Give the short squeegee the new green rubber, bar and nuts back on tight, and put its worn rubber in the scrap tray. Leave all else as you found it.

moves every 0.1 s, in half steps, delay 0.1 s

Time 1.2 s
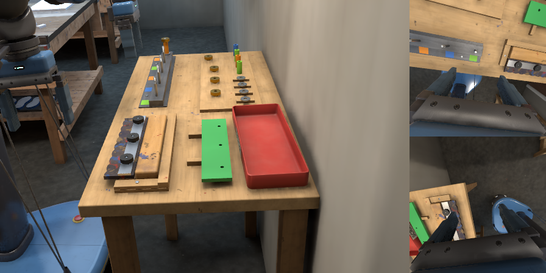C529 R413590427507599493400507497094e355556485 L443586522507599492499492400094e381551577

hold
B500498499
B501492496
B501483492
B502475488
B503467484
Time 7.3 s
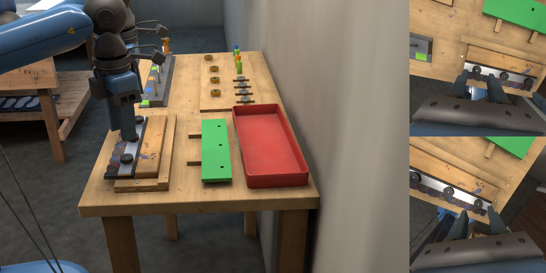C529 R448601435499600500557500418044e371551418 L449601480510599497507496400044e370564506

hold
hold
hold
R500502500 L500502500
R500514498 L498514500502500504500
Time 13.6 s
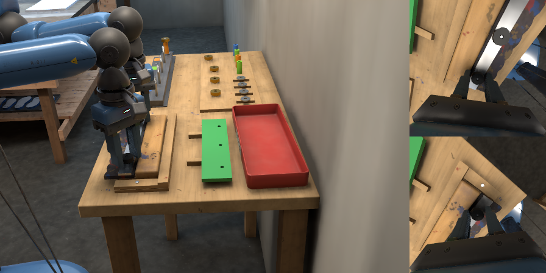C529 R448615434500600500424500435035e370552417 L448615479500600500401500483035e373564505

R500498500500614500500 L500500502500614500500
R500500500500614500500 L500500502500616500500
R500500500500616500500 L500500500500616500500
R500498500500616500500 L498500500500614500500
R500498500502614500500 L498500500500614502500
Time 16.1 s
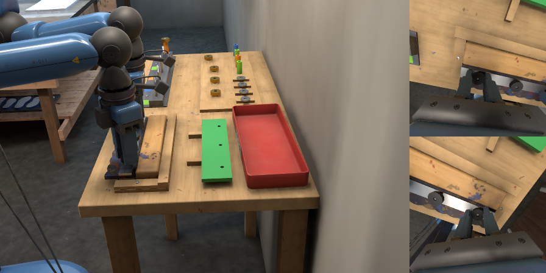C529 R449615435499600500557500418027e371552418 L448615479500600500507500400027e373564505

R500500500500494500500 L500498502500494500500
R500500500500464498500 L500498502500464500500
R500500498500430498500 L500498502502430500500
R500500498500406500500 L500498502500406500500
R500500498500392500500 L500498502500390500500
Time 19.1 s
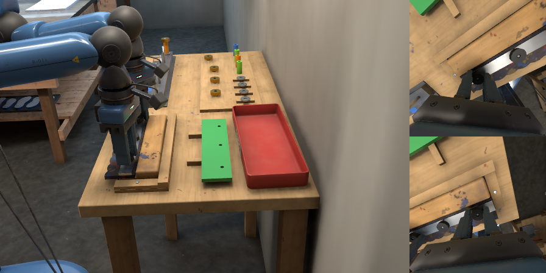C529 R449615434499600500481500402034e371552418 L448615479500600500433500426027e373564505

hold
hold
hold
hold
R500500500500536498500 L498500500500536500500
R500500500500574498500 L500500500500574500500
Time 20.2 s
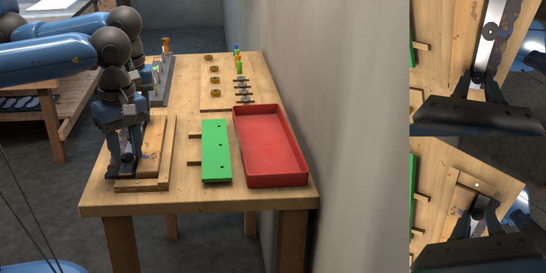C529 R449615435500600500412500453035e371552418 L448615480501600501400501506035e372564505

R500498500500614500500 L500500500500614500500
R500498500500614500500 L500500500500614500500
R498500500500614500500 L500498500500614500500
R498500500500614500500 L500498500500614500500
R500500500500614500500 L498500500500614500500
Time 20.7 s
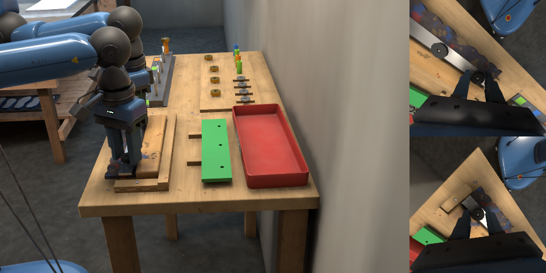C529 R449615435500600500419500558035e370552417 L448615480500600500460500592035e372564505

R500500502500614500500 L500500500500614500500
R500500502500614500500 L500500500502616500500
R500500500500616500500 L500498500502616500500
R500498500502614500500 L500498500500614502500
R500498500502614500500 L500500500500614500500
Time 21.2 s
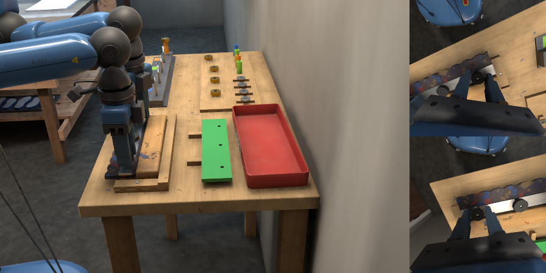C529 R449615435500600500515500599035e370552418 L448615480501600500564500577035e372564505

R498500500500616500500 L500500500500614500500
R498500500500616500500 L498498500500614500500
R500500500500614500500 L498498500500614500500
R500500500500614500500 L500500500500614500500
R500498500500614500500 L500500500500614500500
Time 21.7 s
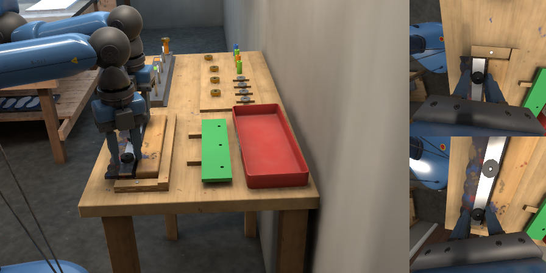C529 R448615435500600500595500531035e370552418 L448615480500600500598500478035e372564505

R500498500500614500500 L500500500500616498500
R500500500500612500500 L500498500500612498500
R500500502500602500500 L500498500502602500500
R500498502500584500465 L500500500502584500465
R500500500500548498500 L500500500500548500500
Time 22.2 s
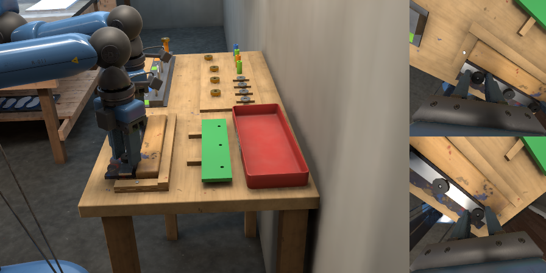C529 R448615435500600500574500432035e371552418 L448615480500600500528500404035e372564505

R500500500500516498500 L500500500500516500500
R498500500500502500500
hold
hold
R498498500500494500500 L498498500498494500500
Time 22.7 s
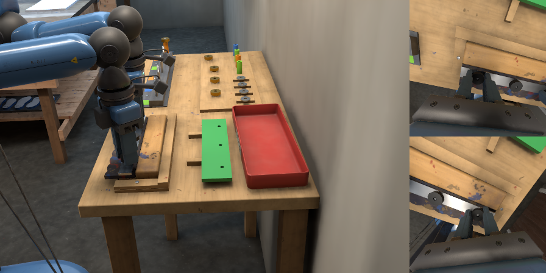C529 R449615435501600500557500418026e370552418 L448615480500600500507500400027e373564505

R498498500500464500500 L498498500498464500500
R500498500500430500500 L500498500498430500500
R500498500500406500500 L500498500498406500500
R500498500500392500500 L500500500498392500500
R500498500500386500500 L500500500498386500500
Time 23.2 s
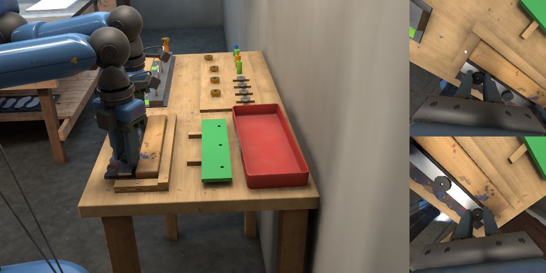C529 R448615435501600500588499453026e370552417 L448615480500600500551500414027e372564505

R500498500498386500500 L500500500498386498500
R500498500498386500500 L500500500498384498500
R500500500500384500500 L500500500498384500500
R500500500500384500500 L500500500498386500500
R500500500498386500500 L500500500500386498500
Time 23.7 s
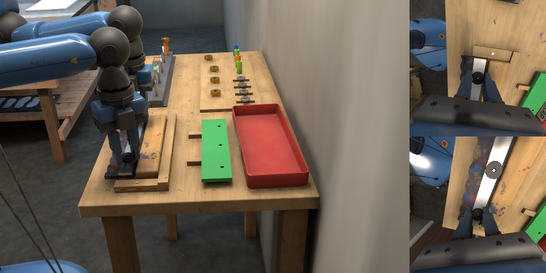C529 R448615435500600500582499557026e370552417 L448615480500600500600500507027e373564505

R500500500498386500500 L500500500500384498500
R500500500500384500500 L500500500500384500500
R500500500500384500500 L500500500500386500500
R500500500498386500500 L500500500500386498500
R500500500498386500500 L500500500500386500500
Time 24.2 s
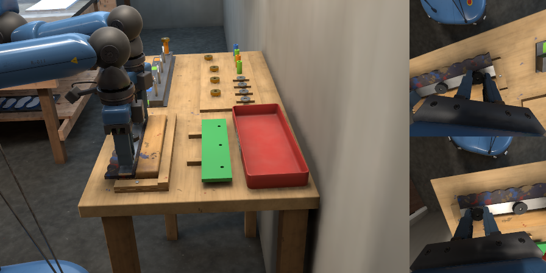C529 R448615435500600501485500599026e370552417 L448615480500600500539500592027e372564505

R500500502500386498500 L502500500500386500500
R500500502500386498500 L502500500500386500500
R500500502498386498500 L500500500500386500500
R500500502498384498500 L500500500500384500500
R500500502500384500500 L500500500500384500500
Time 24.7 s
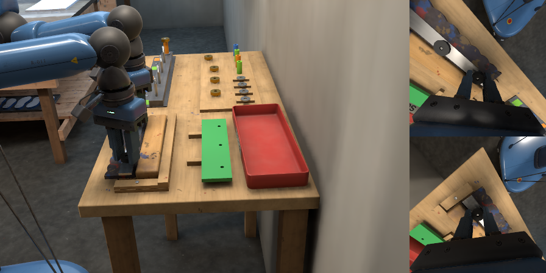C529 R448615435500600500405500532026e370552417 L448615480500600500435500576027e372564505

R500500502500384500500 L500500500500384500500
R500500502500386498500 L500500500500386500500
R500500502500386498500 L500500500500386500500
R500500502500388500500 L500500500500388500500
R498500502500398500500 L500500500500398500500
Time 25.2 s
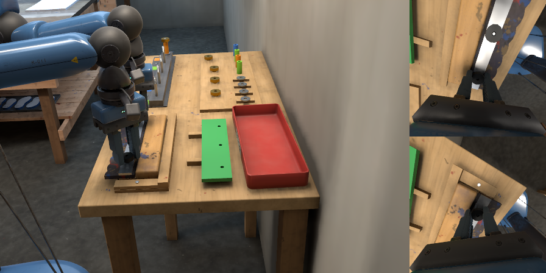C529 R449615435500600500429500430026e370552418 L448615479500600500403500476027e373564505

R498500502500416500510 L500500500500416498510
R498500502500452500509 L500500500500452498508
R500500502500484500500 L500500500500484500500
hold
R500500500
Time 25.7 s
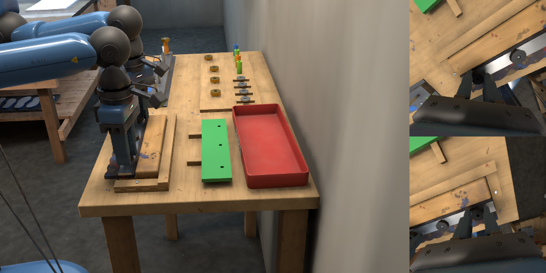C529 R448615435500600500483500402035e370552418 L448615480500600500434500424029e373564505

hold
hold
hold
hold
hold
R500500500500536500500 L500500502500536500500
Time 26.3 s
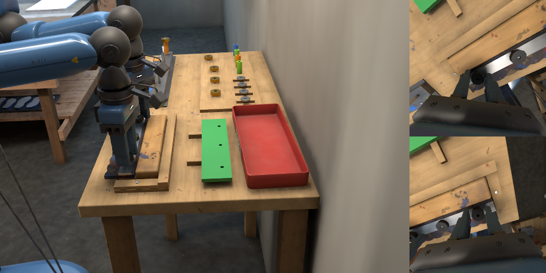C529 R448615435500600500482500402035e370552418 L448615479500600500434500425035e373564505

R500498500500574500500 L498500502500574500500
R500498500502596500500 L498500500500596500500
R498500500502608500500 L500500500500608500500
R498500500500612500500 L500500500500612500500
R500498500500614500500 L500500500500614500500
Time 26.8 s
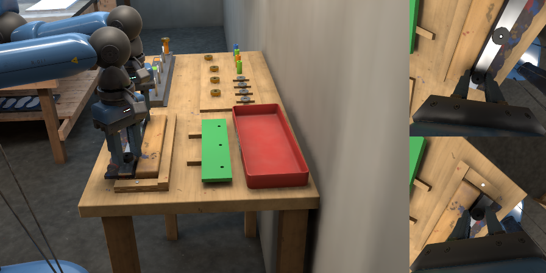C529 R448615435500600501424501436035e370552417 L448615480500600500401500484035e372564505

R500498500500614500500 L498500500500616500500
R500500500500614500500 L498498500500614500500
R500500500500614500500 L500498500500614500500
R498500500500614502500 L500500500502614500500
R500498500502616502500 L500500500502614500500
